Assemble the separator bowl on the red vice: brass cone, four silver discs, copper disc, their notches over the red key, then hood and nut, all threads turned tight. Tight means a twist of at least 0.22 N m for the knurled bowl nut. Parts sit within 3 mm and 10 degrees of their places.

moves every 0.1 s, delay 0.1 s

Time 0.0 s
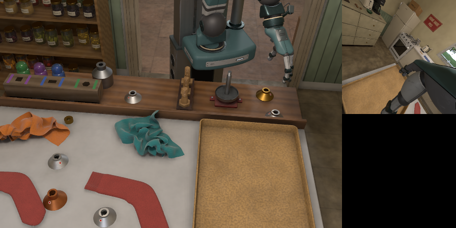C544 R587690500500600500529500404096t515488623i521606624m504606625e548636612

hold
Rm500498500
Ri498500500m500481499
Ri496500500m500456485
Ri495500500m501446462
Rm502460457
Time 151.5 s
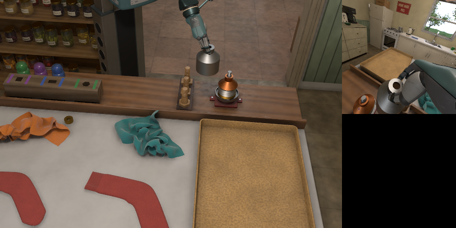C544 R542713563542591500500500400023t514520624i516570626m507545563e478633662

R545500510500493500500
R531504508500495499500
R519507506500497499500
R509504503
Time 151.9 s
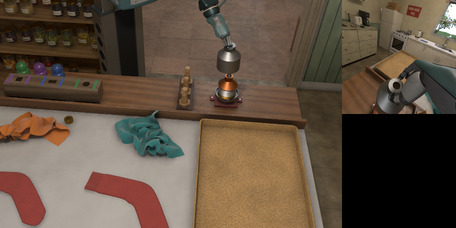C544 R558714566542591504509500400023t515520624i516570626m507545563e483637661

R503501502
hold
hold
hold
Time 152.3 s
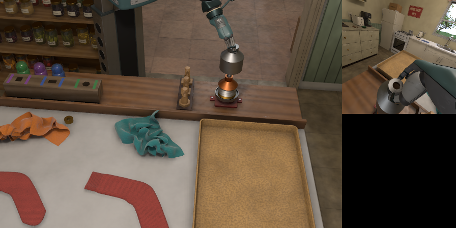C544 R560715567542591504510500400023t515520624i516570626m507545563e485638661

hold
R499510500
R499522500
R500528499
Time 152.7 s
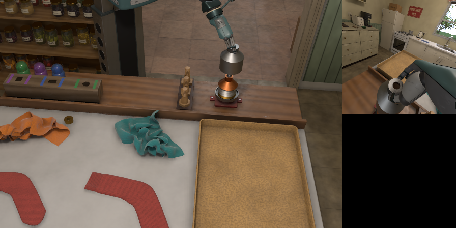C544 R560717567542591504510500400023t515520624i516570626m507545563e485638660

R500527499
R499526500
R499526500
R499525499t504525493
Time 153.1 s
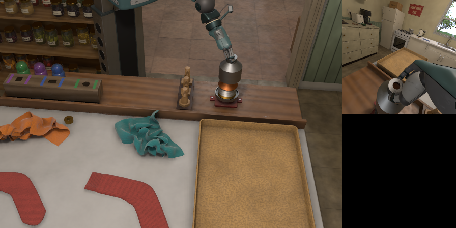C544 R560731567542591504510500400023t515520624i516570626m507545563e487644657

R500523500501501500500
R500517500
R500513500
R499511500
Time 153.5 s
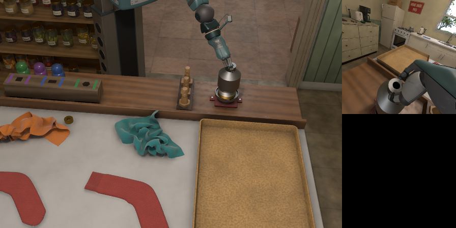C544 R560740566542591505509501400023t516520624i516571626m507545563e489648654

R499510500
R499510500
R499509501
R500505501
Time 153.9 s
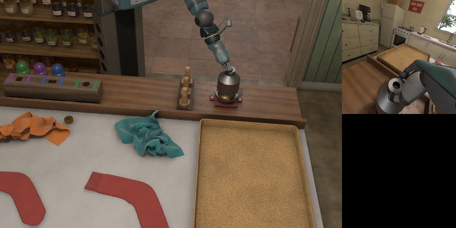C544 R560745566542591505509501400022t516520624i516571626m507545563e490650653

hold
hold
hold
hold
